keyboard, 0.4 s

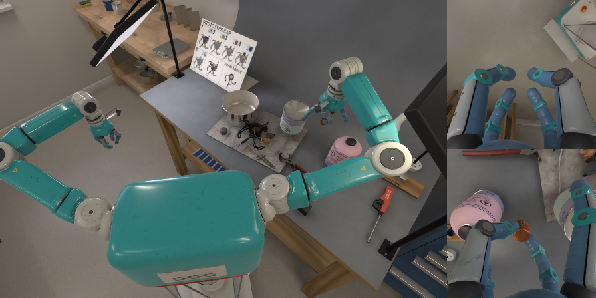R 352 649 630, -1 100 1, 10 -1 100, 15, tips 0 -14 123, 75 0 122, 0 14 123, -80 0 120. L -506 742 625, 0 100 0, 99 0 11, 25, tips 0 19 123, 19 0 123, 0 -19 123, -19 0 123. Base. Camera 1737, -4 79 61, 100 5 0

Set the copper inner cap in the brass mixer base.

R> a94 f4 w45 q28 x14
